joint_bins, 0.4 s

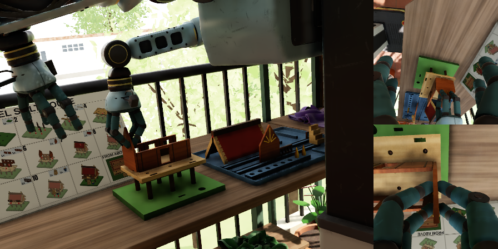R joints 74 -2 -92 63 76 -81 -11, 478 74 161, 0 1 -100, 21 98 1, 0, tips 18 -8 130, 19 8 130, -19 9 131, -19 -8 131. L joints 47 71 -47 115 88 -88 -137, 423 278 258, 2 -21 -98, 100 7 0, 112, tips 19 66 131, 19 -66 131, -19 -66 131, -19 66 131. Torso joints 798. Base. Camera -298 556 398, 73 -65 -23, -68 -73 -11

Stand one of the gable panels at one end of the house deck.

127 128 128 127 127 129 128 0 128 119 132 128 142 136 128 143 136 128 113 137 128 128 128 127 128 128 128 254 128 128 128 128 128 128 128 128 128 128 128 128 128 128 128 128
